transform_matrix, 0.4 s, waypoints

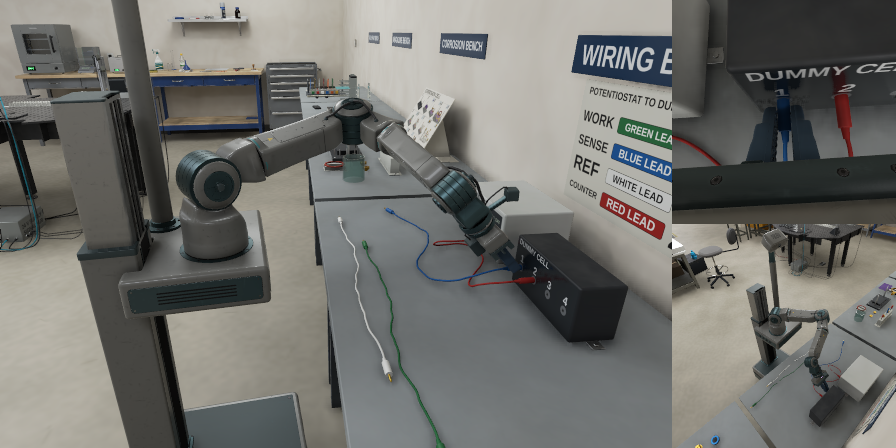R 683 -212 909, 65 -6 -76, -10 -99 0, 12. Base. Camera 140 -969 1375, 19 90 -40, 98 -21 -1
matrix: 0.755 -0.102 0.648 0.683 -0.080 -0.995 -0.063 -0.212 0.651 -0.004 -0.759 0.909; gripper: 0.012
base: 0.000 0.000 0.000

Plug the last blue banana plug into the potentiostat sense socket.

matrix: 0.756 -0.100 0.647 0.682 -0.079 -0.995 -0.062 -0.211 0.650 -0.004 -0.760 0.910; gripper: 0.030
